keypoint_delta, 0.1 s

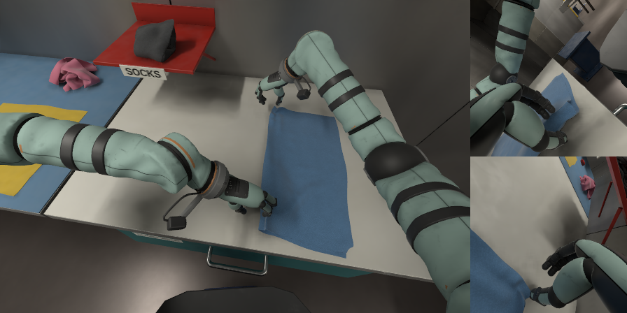R 115 399 501, 20 96 22, -94 12 33, 31, tips 13 18 105, 18 61 105, 3 61 105. L 43 396 148, 24 97 2, -97 24 11, 32, tips 13 -17 105, 18 -61 105, 4 -61 105. Base. Head -3 42. Camera 1286, 1 81 59, 100 -1 0

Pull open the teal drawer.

R495471501499505494480500506t500493500i500507500m500507500 L483471505481502498492505504t500502500i500498500m500498500 B500500500 E500500
